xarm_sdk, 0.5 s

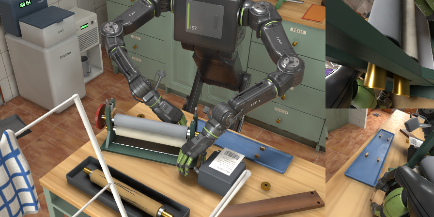R 455 45 37, -34 5 -94, 16 99 0, 30, tips 16 24 124, 21 69 125, 4 70 125, -13 64 122, -27 66 109. L 627 183 19, 16 10 -98, -69 72 -4, 52, tips 16 -14 124, 21 -81 125, 4 -82 125, -12 -80 121, -28 -82 109. Base. Camera 1578 539 1011, -72 -36 -59, -44 90 0
right.set_servo_cartesian([454.5, 44.7, 36.6, -179.8, -20.0, 170.7])
right.set_gripper_position(267)
right.move_thumb(15.8, 24.2, 123.9)
right.move_index(21.1, 68.7, 125.2)
right.move_middle(3.5, 70.0, 124.9)
right.move_ring(-12.6, 64.4, 121.7)
right.move_little(-27.1, 66.2, 109.3)
left.set_servo_cartesian([626.9, 182.7, 18.6, -177.9, 10.5, -136.0])
left.set_gripper_position(463)
left.move_thumb(15.6, -14.2, 124.5)
left.move_index(20.8, -81.2, 125.5)
left.move_middle(4.1, -81.6, 125.3)
left.move_ring(-12.1, -79.6, 121.3)
left.move_little(-27.6, -81.6, 108.9)
base.move(0.0, 0.0, 0.0)

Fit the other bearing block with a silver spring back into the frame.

right.set_servo_cartesian([454.3, 44.2, 34.3, -179.7, -20.0, 170.7])
right.set_gripper_position(125)
right.move_thumb(15.9, 42.8, 118.9)
right.move_index(20.7, 59.3, 123.0)
right.move_middle(4.5, 65.0, 123.9)
right.move_ring(-12.6, 64.7, 121.7)
right.move_little(-27.1, 66.0, 109.3)
left.set_servo_cartesian([633.5, 185.4, 17.8, -178.5, 14.1, -135.5])
left.set_gripper_position(353)
left.move_thumb(14.6, -20.3, 123.8)
left.move_index(20.8, -74.6, 125.3)
left.move_middle(4.1, -77.1, 126.0)
left.move_ring(-12.0, -71.9, 121.3)
left.move_little(-27.6, -73.7, 108.9)
base.move(0.1, 0.0, 0.0)
